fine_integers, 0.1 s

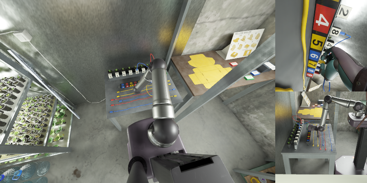R 628 -120 46, 21 -90 -39, 98 18 10, 0, tips 12 39 104, 18 61 108, 7 45 63, -10 43 56, -22 42 51. Base. Head -12 58. Camera 10 139 855, 52 -11 -85, -21 -98 0
62777,-12030,4568,13701,15342,-7905,0,1234,3891,10442,1829,6142,10817,653,4465,6268,-987,4322,5619,-2183,4213,5071,0,0,0,-2166,10128

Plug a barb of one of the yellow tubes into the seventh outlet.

62592,-11015,5184,13635,15357,-7956,436,1234,3491,10442,1729,6642,10817,651,4467,6259,-996,4336,5611,-2147,4218,5057,1,0,0,-2165,10126
